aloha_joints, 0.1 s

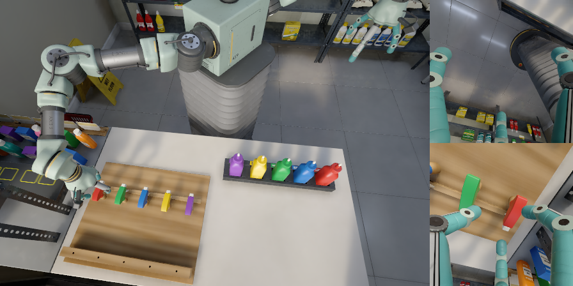R joints 73 124 -99 85 -100 79 -93, 46 -731 120, 0 1 -100, -88 -48 -1, 66, tips 0 -41 146, 35 21 146, -36 21 146. L joints 126 38 -99 97 -104 125 -75, 451 199 416, 0 0 -100, 0 -100 0, 142, tips 0 82 147, 71 -41 147, -71 -41 147. Torso joints 456. Base. Camera 526 -591 879, -34 34 -88, 72 69 -1
[2.207, 0.671, -1.725, 1.697, -1.814, 2.183, -1.301, 1.00, 0.000, 0.082, 0.147, 0.071, -0.041, 0.147, -0.071, -0.041, 0.147, 1.266, 2.158, -1.736, 1.490, -1.739, 1.385, -1.620, 0.46, 0.000, -0.041, 0.146, 0.035, 0.021, 0.146, -0.036, 0.021, 0.146, 0.456, 0.000, 0.000, 0.000]

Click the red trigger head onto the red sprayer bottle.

[2.206, 0.672, -1.725, 1.696, -1.814, 2.183, -1.302, 1.00, 0.000, 0.082, 0.147, 0.071, -0.041, 0.147, -0.071, -0.041, 0.147, 1.274, 2.130, -1.781, 1.356, -1.691, 1.374, -1.856, 0.46, 0.000, -0.041, 0.146, 0.035, 0.021, 0.146, -0.036, 0.021, 0.146, 0.456, 0.000, 0.000, 0.000]
